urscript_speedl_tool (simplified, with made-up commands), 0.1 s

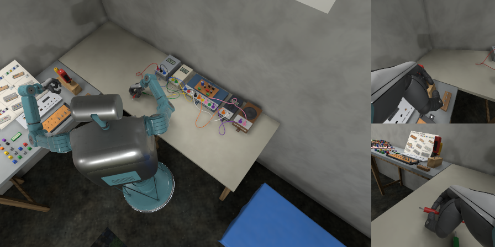R -435 1496 960, -24 87 -43, -87 0 50, 1, tips 18 34 106, 18 57 108, 6 44 67. L -857 1265 886, 49 87 9, 18 0 -98, 9, tips 18 -30 107, 18 -64 108, 7 -44 75. Base. Camera 1527, -3 90 44, 100 3 0

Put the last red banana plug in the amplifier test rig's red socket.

right: speedl(in_tool([-0.020, -0.113, -0.132, 0.09, -0.39, 0.41]), a=5)
right: rq_move(255)
right: set_thumb([0.005, 0.026, -0.010])
right: set_index([0.000, -0.025, -0.015])
right: set_middle([0.000, -0.002, -0.015])
left: speedl(in_tool([0.000, 0.000, 0.000, 0.00, 0.00, 0.00]), a=5)
left: rq_move(231)
left: set_thumb([0.000, 0.000, 0.000])
left: set_index([0.000, 0.000, 0.000])
left: set_middle([0.000, 0.000, 0.000])
set_base([0.000, 0.000, 0.00])
